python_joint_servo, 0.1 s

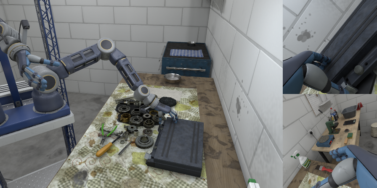R joints 16 -17 43 127 -30 6 133, 591 109 482, 50 77 -40, 75 -61 -25, 81, tips 13 -10 103, 18 89 104, 3 90 105, -11 90 102. L joints 98 71 49 99 12 -21 -67, 542 661 54, 22 18 -96, -74 -61 -29, 76, tips 13 4 105, 18 -83 106, 4 -86 105, -10 -82 102. Torso joints 628. Camera 1244 5 717, -73 50 -46, 56 83 0
right.servo_j([0.271, -0.304, 0.745, 2.224, -0.532, 0.099, 2.317])
right.gripper.move(0.081)
right.move_thumb(0.013, -0.010, 0.103)
right.move_index(0.018, 0.089, 0.104)
right.move_middle(0.003, 0.090, 0.105)
right.move_ring(-0.011, 0.090, 0.102)
left.servo_j([1.704, 1.246, 0.852, 1.726, 0.201, -0.375, -1.171])
left.gripper.move(0.076)
left.move_thumb(0.013, 0.004, 0.105)
left.move_index(0.018, -0.083, 0.106)
left.move_middle(0.004, -0.086, 0.105)
left.move_ring(-0.010, -0.082, 0.102)
torso.move(0.628)

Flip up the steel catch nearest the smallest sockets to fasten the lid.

right.servo_j([0.269, -0.304, 0.744, 2.224, -0.532, 0.099, 2.316])
left.servo_j([1.717, 1.204, 0.858, 1.782, 0.221, -0.425, -1.146])
left.gripper.move(0.081)
left.move_thumb(0.013, 0.010, 0.104)
left.move_index(0.018, -0.089, 0.104)
left.move_middle(0.004, -0.090, 0.105)
left.move_ring(-0.010, -0.089, 0.102)
